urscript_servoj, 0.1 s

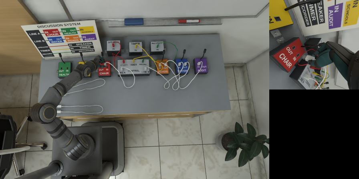R joints -39 42 -56 103 25 12 -31, 565 -129 109, -4 -55 -84, 100 -1 -4, 4, tips 13 27 104, 13 50 106, 6 38 53. Torso joints 477. Base. Camera 113 -289 1280, 23 -2 -97, -4 -100 2
servoj([-0.6865, 0.7298, -0.9802, 1.8002, 0.4323, 0.2162, -0.5326])
rq_move(241)
set_thumb([0.013, 0.027, 0.104])
set_index([0.013, 0.050, 0.106])
set_middle([0.006, 0.038, 0.053])
set_torso([0.477])
set_base([0.000, 0.000, 0.0000])

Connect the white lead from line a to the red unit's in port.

servoj([-0.8182, 0.9837, -1.0932, 1.8001, 0.4568, 0.1200, -0.3976])
rq_move(255)
set_thumb([0.014, 0.040, 0.101])
set_index([0.015, 0.036, 0.101])
set_middle([0.006, 0.037, 0.053])
